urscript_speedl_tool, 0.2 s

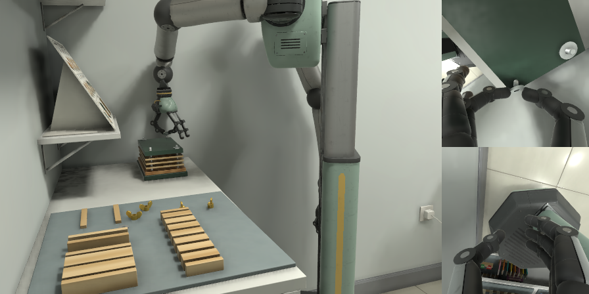R 422 724 1535, -1 100 0, 56 1 -83, 31, tips 0 -25 145, 23 23 146, 0 24 147, -23 23 146. L -221 259 1506, 1 100 0, -92 0 38, 15, tips 0 18 129, 23 -78 145, 0 -14 130, -23 -78 145. Base. Camera 1236, -1 21 98, 100 3 0

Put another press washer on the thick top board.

speedl(in_tool([0.000, 0.000, 0.000, 0.00, 0.00, 0.00]), a=5) # right
rq_move(193) # right
set_thumb([0.000, 0.000, 0.000]) # right
set_index([0.000, 0.000, 0.000]) # right
set_middle([0.000, 0.000, 0.000]) # right
set_ring([0.000, 0.000, 0.000]) # right
speedl(in_tool([0.057, -0.030, -0.023, 0.00, 0.00, 0.00]), a=5) # left
rq_move(255) # left
set_thumb([0.000, 0.000, 0.000]) # left
set_index([0.000, 0.000, 0.000]) # left
set_middle([0.000, 0.000, 0.000]) # left
set_ring([0.000, 0.000, 0.000]) # left
set_base([0.000, 0.000, 0.00])
